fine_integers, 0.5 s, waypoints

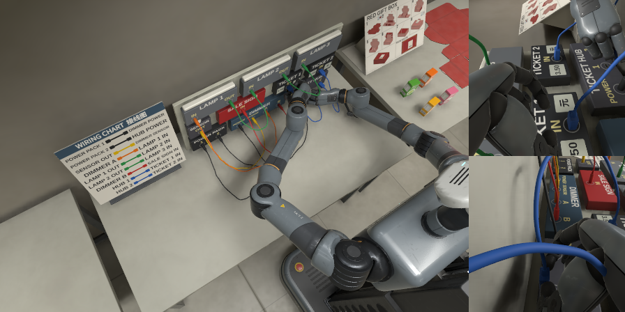R 723 -268 31, 84 5 -54, 9 97 24, 4, tips 15 32 108, 25 60 109, 6 44 65, -13 42 57. L 717 -126 188, 83 -8 -55, -5 97 -22, 15, tips 18 -25 108, 26 -68 109, 6 -44 75, -13 -40 67. Base. Camera 156 520 1279, 36 -23 -90, -54 -84 0
72332,-26788,3127,2413,21347,2052,367,1521,3161,10796,2508,5955,10917,560,4401,6458,-1349,4228,5731,71744,-12582,18805,-1804,21531,-2078,1480,1752,-2464,10798,2589,-6808,10899,560,-4379,7484,-1309,-4004,6662,0,0,0

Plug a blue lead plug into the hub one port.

72676,-26974,4476,2381,21394,1961,0,2114,5656,9291,2308,3653,9311,560,4502,6378,-1348,4325,5662,71762,-12573,18790,-1804,21536,-2076,1495,1761,-2456,10799,2565,-6826,10893,560,-4395,7494,-1317,-4003,6674,-1,0,0
